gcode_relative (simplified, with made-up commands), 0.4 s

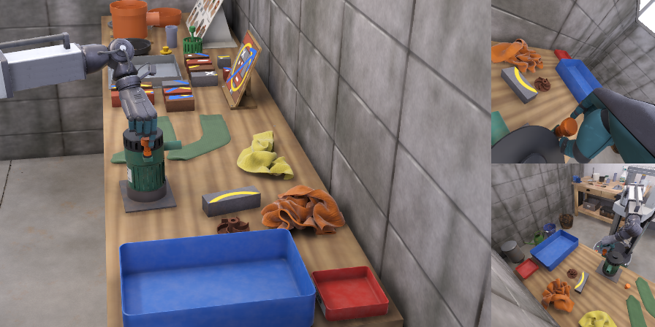R 679 237 211, -2 0 -100, 58 -81 -1, 17, tips 15 21 122, 16 73 123, 7 33 75, -8 29 70, -18 31 60. Base. Camera 982 -1386 990, -2 89 -46, 100 3 1

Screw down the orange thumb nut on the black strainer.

G91 G1 X0.1 Y0.4 Z-0.7 A0.5 B0.0 C44.2 S17.9
M100 (thumb) -0.3 1.2 -0.5
M100 (index) -0.9 0.3 0.0
M100 (middle) 0.0 0.8 3.6
M100 (ring) 0.1 1.1 4.4
M100 (little) 0.3 0.5 2.5
